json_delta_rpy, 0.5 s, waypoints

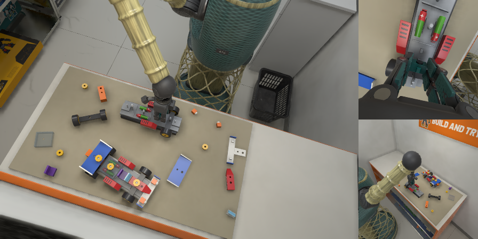R 564 -187 95, 1 0 -100, -100 3 -1, 33. Base. Camera 1020 -96 1083, -42 -1 -91, -26 96 11

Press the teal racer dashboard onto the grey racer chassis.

{"arm": {"position": {"x": 0.1, "y": 0.2, "z": -10.9}, "rotation": {"roll": -0.8, "pitch": 0.4, "yaw": 0.0}, "grip": 0.00}}
